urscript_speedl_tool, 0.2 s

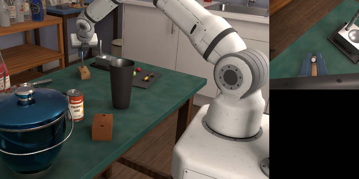R -224 437 1353, -19 80 56, 95 1 31, 9. Base. Camera 530, 2 41 91, 100 -4 0

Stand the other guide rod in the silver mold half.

speedl(in_tool([0.074, -0.001, -0.105, 0.00, 0.00, 0.00]), a=5)
rq_move(255)
set_base([0.000, 0.000, 0.00])
